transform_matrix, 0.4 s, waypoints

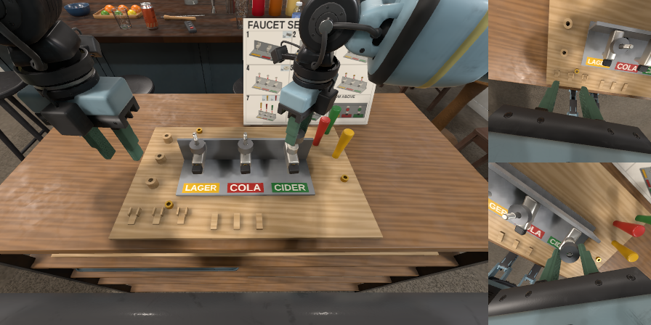R 496 -113 151, 0 0 -100, 74 -68 0, 34. L 407 208 192, 0 -1 -100, -7 -100 1, 40. Base. Head 0 51. Camera 185 0 437, 63 0 -78, 0 -100 0
right matrix: 0.676 0.737 0.003 0.496 0.737 -0.676 -0.001 -0.113 0.001 0.003 -1.000 0.151; gripper: 0.034
left matrix: 0.997 -0.071 0.004 0.407 -0.071 -0.997 -0.008 0.208 0.005 0.008 -1.000 0.192; gripper: 0.040
base: 0.000 0.000 0.000
head: -0.001 0.891

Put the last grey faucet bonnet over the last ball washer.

right matrix: 0.676 0.737 0.003 0.495 0.737 -0.676 -0.002 -0.113 0.001 0.003 -1.000 0.141; gripper: 0.000
left matrix: 0.997 -0.071 0.002 0.407 -0.071 -0.997 -0.008 0.208 0.003 0.008 -1.000 0.193
